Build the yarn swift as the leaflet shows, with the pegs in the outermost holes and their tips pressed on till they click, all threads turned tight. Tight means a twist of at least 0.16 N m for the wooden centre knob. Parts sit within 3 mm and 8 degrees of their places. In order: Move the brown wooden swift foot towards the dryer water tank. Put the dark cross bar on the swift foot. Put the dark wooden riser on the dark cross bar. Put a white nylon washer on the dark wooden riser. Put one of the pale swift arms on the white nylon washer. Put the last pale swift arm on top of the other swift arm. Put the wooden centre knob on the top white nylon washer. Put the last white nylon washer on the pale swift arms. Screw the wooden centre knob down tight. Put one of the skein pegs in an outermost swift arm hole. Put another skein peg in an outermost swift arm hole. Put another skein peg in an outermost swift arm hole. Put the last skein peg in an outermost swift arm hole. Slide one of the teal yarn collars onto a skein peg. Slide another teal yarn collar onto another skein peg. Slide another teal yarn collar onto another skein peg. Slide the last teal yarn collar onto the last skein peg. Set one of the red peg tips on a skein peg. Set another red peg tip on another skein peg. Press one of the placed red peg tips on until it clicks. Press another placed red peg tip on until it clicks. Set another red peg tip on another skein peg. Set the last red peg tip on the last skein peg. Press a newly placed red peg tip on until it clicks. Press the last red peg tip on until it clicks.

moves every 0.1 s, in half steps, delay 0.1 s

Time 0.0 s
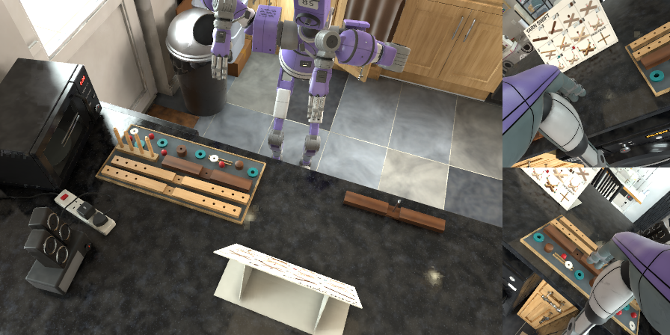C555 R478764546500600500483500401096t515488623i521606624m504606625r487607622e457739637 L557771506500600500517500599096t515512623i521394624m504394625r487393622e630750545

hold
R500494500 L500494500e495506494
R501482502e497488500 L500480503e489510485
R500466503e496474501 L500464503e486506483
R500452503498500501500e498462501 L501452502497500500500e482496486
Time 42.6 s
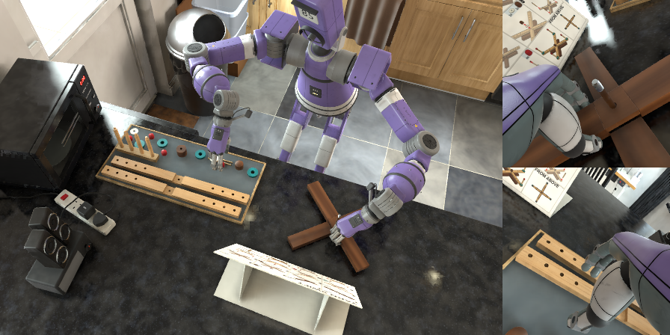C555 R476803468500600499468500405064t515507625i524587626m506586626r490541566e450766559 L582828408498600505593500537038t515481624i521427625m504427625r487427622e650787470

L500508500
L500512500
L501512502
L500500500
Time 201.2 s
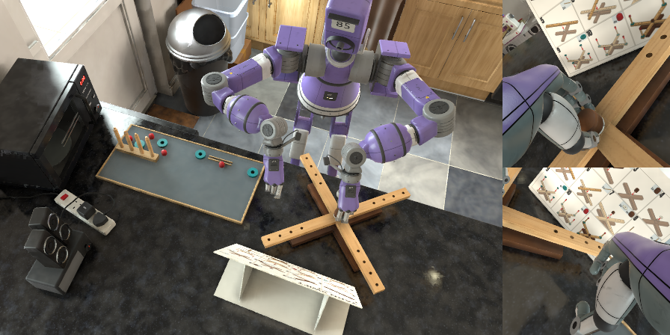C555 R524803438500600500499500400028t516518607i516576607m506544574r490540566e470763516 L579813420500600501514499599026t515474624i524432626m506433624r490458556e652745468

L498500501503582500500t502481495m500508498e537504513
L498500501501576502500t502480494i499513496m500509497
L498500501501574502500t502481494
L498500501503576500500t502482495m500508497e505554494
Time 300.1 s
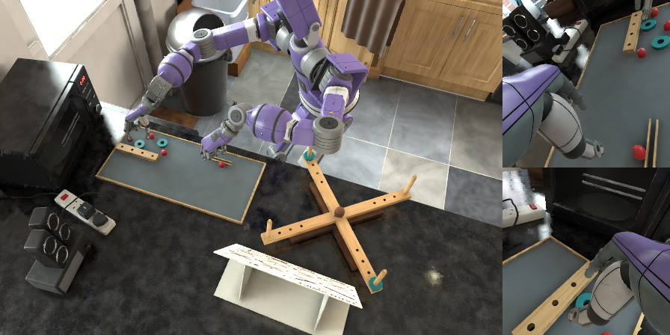C555 R391817506501591458400500498032t515514625i515579626m506544574r490540566e454775592 L467803474500600500594500535034t515487624i514420626m507456574r490460566e561746450

hold
hold
hold
hold
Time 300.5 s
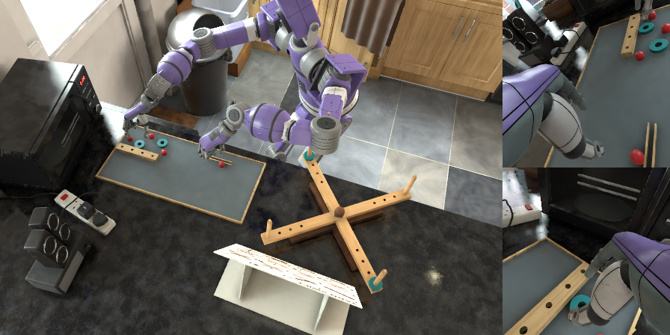C555 R391817506500591458400499498032t515514625i515579626m506544574r490540566e453775594 L467803474500600500594500535034t515487624i514420626m507456574r490460566e558746451

hold
hold
hold
R498520501
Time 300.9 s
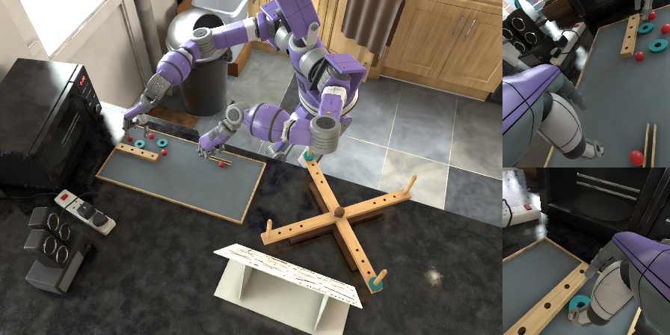C555 R390817507500591458400499498032t515514625i515579626m506544574r490540566e453775594 L466803474500600500594500534034t515487624i514420626m507456574r490460566e558746451

R496536505
R497528502
R498508501499502498500
hold
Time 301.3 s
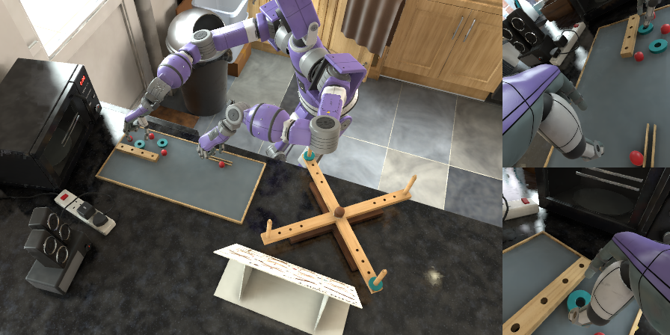C555 R389822507500591458400500498032t515514625i515579626m506544574r490540566e453778593 L466803474500600500594500534034t515487624i514420626m507456574r490460566e558746451

hold
R500520500
R502540499503500500500
R502542499
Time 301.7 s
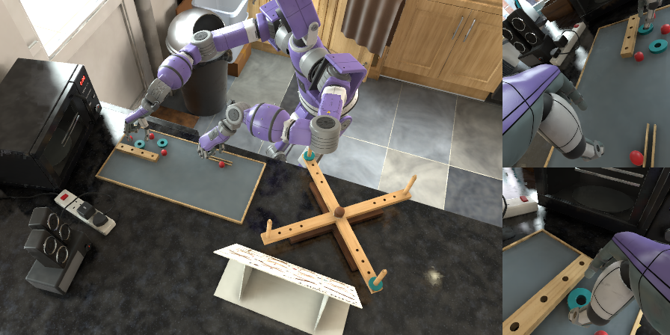C555 R390825507501591458400500499032t515514625i515579626m506544574r490540566e454779593 L466803474500600500594500534034t515487624i514420626m507456574r490460566e558746451

R500534500500500500500
R498518501
hold
hold
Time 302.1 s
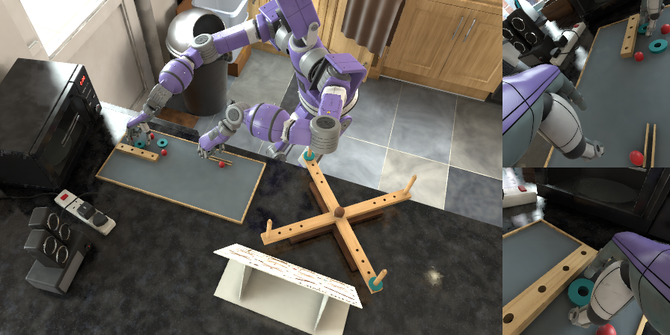C555 R390831507501591458400500499032t515514625i515579626m506544574r490540566e454782592 L466803474500600500594500534034t515487624i514420626m507456574r490460566e558746451

Rt500503500i500497500
Rt500505500i500495500
hold
R500502500t500505500i500495500
Rt500505500i500494500
Rt499505500
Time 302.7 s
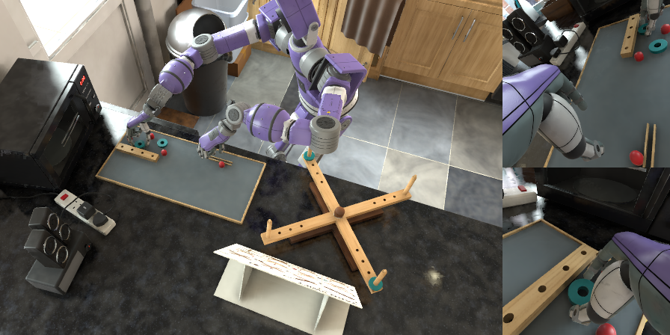C555 R390831507501591458400500499026t516518625i515575626m507544574r490540566e454782592 L466803474500600500594500534034t515487624i514420626m507456574r490460566e558746451

Rt499501499i500498499
Rt500508498i501492498m500500499r500500499
Rt500515497i501485497m500500497r500500497
Rt501520496i502481496
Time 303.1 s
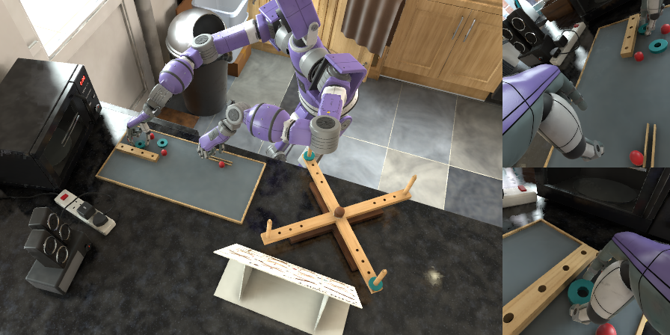C555 R390831507501591458400500499024t516519624i516572625m507544574r490540565e454782592 L466803474500600500594500534034t515487624i514420626m507456574r490460566e558746451

Rt500516497i501485497m500500497r500500497
Rt501517496i502483495m500500497r500500497
Rt501518496i502482495m500500497
Rm500500497r500500497
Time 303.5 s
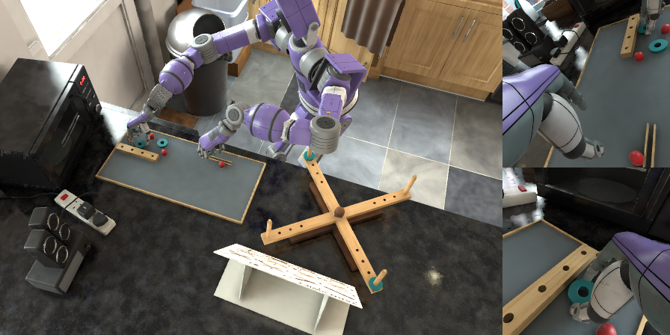C555 R390831507501591458400500499022t516520624i515571625m507544570r490540561e454782592 L466803474500600500594500534034t515487624i514420626m507456574r490460566e558746451

Rt500516497i502484497m500500497r500500497
R500500500t500518496i502483496m500500497 L498500501t500499500i501501500
R500494503m500500497r500501498 L486504508503500500500
R500486507t501515497i502485496m500500497r500501498 L470510517507500503500
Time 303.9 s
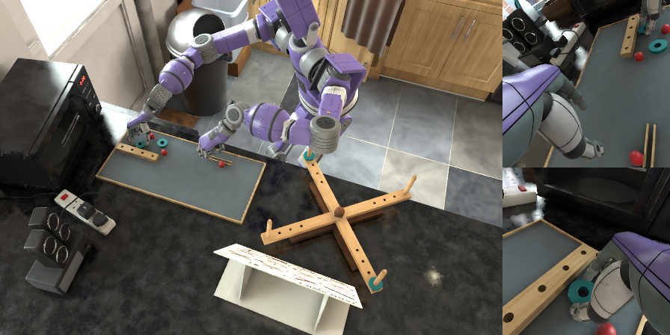C555 R390831507501591458400500499022t515520624i515571625m507544566r490540558e454782592 L466803475500600500594500534033t515487624i515420626m507456574r490460566e558746451

R502468516t500509498i501491498m500500497 L449520532511500505500
R506452525500498500500t500508499i501493499m500501498r500501499e489476540 L430526543515500507500
R520446535500492500500t500508499e488472558 L419530551517500507500
R536450543500488500500t500509499i501492499r499502499 L414530552520498508500
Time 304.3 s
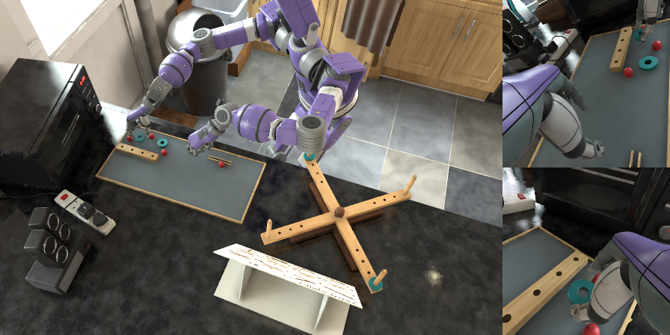C555 R391823512501591458400500497023t515519624i515572625m507544563r490542556e453779597 L453808482497599510594500534033t515486624i515421626m507456574r490460566e548749454

R552458549500484500500t500511498i501489497 L414532552520498508500
R566464551499480498500t501513498i502487497 L415532554519500509500e434530538
R572468552500476497500t501515497i502485496 L414534555519500509500e431532545
R572470552500476497500t501517496i502484496 L413532553520498510500e436538548
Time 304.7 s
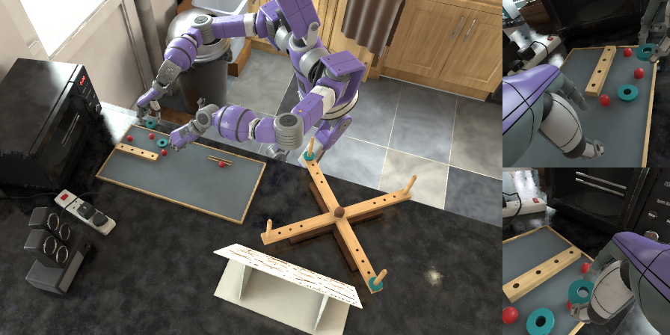C555 R404814523506591458401499485023t515520624i515571625m507545563r489543556e452776615 L434815495492597524594499535033t515486624i515421626m507456574r490460566e532755461

R572472549502476499500t501519496i502482496 L417530550519498509500
R573470551502476499500 L422526546517500507500
R571472550500478497500 L441524535512500506500
R564472545499480498500e521480564 L460516524509498506500
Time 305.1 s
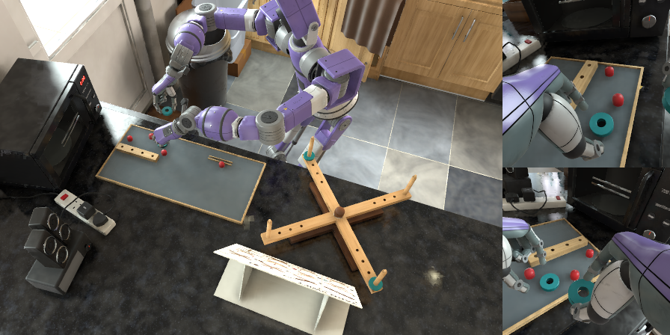C555 R420807534513591460405499468023t515520624i515571625m507545563r489543556e455773632 L416821506488592537594499535033t515486624i515421626m507456574r490460566e518764473

R551480533499484498500 L481506511
R534486523502488499500
R514494509
Rt501512498i501488497
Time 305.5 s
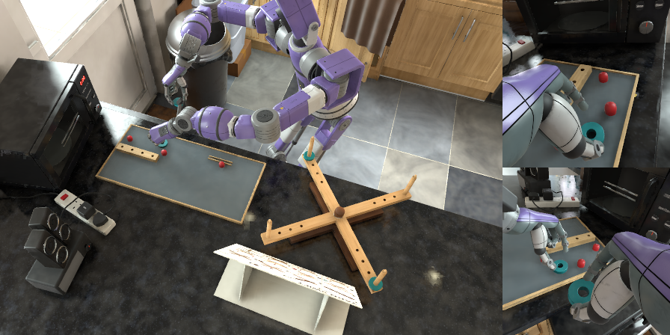C555 R429803540517591462409499459023t515520624i515571625m507545563r489543556e458770643 L413822508485591540593499536033t515486624i515421626m507456574r490460566e515768477

R500500500499498498500t501507499i501493499
hold
hold
Rt500508499i501492498 L499520498
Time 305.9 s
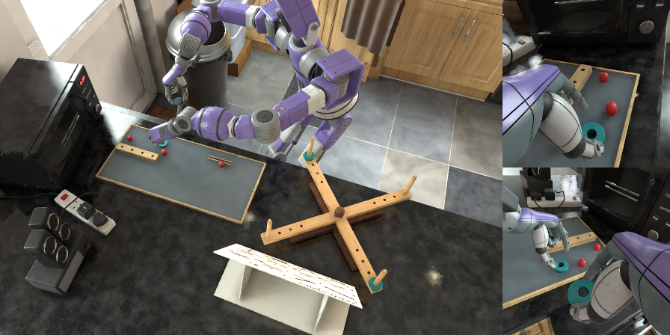C555 R429803541518591462409500458024t516520624i515572626m507545563r489543556e459770643 L413822508485591540593500536033t515486624i515421626m507456574r490460566e515768477

L499540498
L500542500
L500532500
L500518500
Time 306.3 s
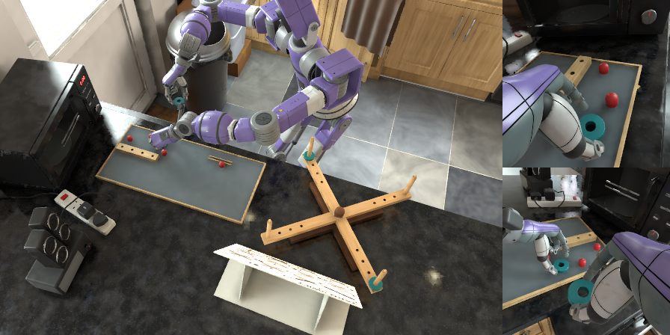C555 R429803541518591462409500458024t516519625i515571625m507545563r489543556e459770643 L413829508485591540593500536033t515486624i515421626m507456574r490460566e514771478

hold
L500502500
Lt500495500i500505500
hold
Li500505500
Lt499496500i499505500
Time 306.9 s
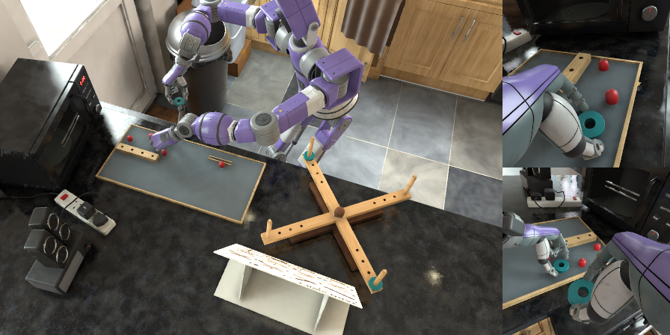C555 R429803541518591462409500458024t516519625i515571625m507545563r489543556e459770643 L413831508485591540593500536029t516484625i515424626m507456574r490460566e514773479

Lt499496500i499505500
Lt499496500i500506500
Lt499499500i500507500
Lt500494499i501508499r500500499
Lt501486497i502514496m500500497r500500497
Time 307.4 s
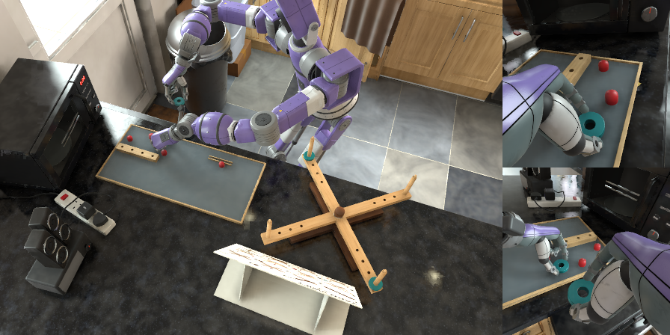C555 R429803541518591462409500458024t516519625i515571625m507545563r489543556e459770643 L413831508485591540593500536024t515481625i515428626m507456574r490460566e514773479

Lt502479495i503519494
Lm500500497r500500497
Lt501479495i502519495m500500497r500500497
Lt501480496m500500497
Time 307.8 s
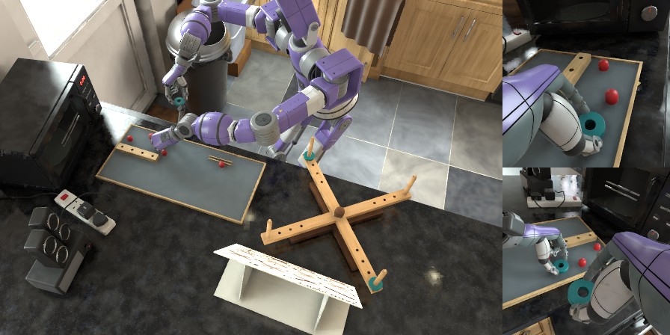C555 R429803541518591462409500458024t516519625i515571625m507545563r489543556e459770643 L413831508485591540593500536022t516480624i516430625m507456571r490459563e514773479

Lm500500497r500500497
hold
R486488491 L499498498m500500497r500499497
R462466475 L501490494
